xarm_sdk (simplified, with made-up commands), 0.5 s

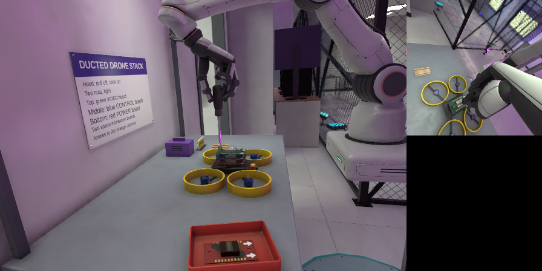R 570 71 1140, 1 1 -100, -82 -57 -1, 27, tips 21 41 176, 34 87 178, 9 91 177, -15 61 79, -31 60 72. Base. Camera 383 887 1215, 28 -93 -25, -96 -27 -8
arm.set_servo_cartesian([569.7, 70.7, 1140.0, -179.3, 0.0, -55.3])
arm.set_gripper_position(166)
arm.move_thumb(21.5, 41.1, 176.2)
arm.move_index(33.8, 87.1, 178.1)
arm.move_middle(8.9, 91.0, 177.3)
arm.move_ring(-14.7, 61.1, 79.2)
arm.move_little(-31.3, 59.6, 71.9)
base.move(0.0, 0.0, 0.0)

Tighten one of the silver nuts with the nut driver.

arm.set_servo_cartesian([569.0, 70.7, 1138.6, -179.4, 0.3, -45.3])
arm.set_gripper_position(205)
arm.move_thumb(21.1, 38.3, 176.4)
arm.move_index(33.8, 89.6, 178.2)
arm.move_middle(8.9, 93.6, 177.3)
arm.move_ring(-15.1, 61.6, 78.9)
arm.move_little(-30.6, 59.5, 71.8)
base.move(0.1, -0.2, 0.0)
